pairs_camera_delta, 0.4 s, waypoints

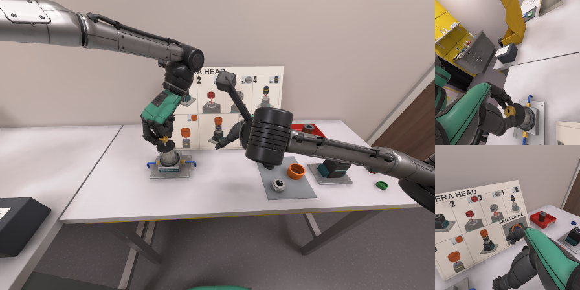R 39 -23 425, -47 27 84, 68 -49 54, 84, tips 15 -3 124, 24 96 125, 7 96 125, -10 40 66, -21 39 59. L -160 -26 451, 0 73 68, 74 -45 49, 17, tips 15 -32 124, 24 -63 125, 5 -65 125, -10 -43 56, -22 -42 51. Base. Head -2 34. Camera 429, 0 -73 -68

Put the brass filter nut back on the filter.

R: position x=-1 y=+0 z=+0 grip=+1 thumb thumb_x=+0 thumb_y=+0 thumb_z=+0 index index_x=+0 index_y=+0 index_z=+0 middle middle_x=+0 middle_y=+0 middle_z=+0 ring ring_x=+0 ring_y=+0 ring_z=+0 little little_x=+0 little_y=+0 little_z=+0 | L: position x=-1 y=+5 z=+5 grip=-15 thumb thumb_x=+0 thumb_y=-10 thumb_z=-3 index index_x=-2 index_y=+4 index_z=-1 middle middle_x=+1 middle_y=+7 middle_z=-3 ring ring_x=+0 ring_y=+1 ring_z=+0 little little_x=+1 little_y=+1 little_z=+0 | base forward=+0 left=+0 turn_left=-0.1
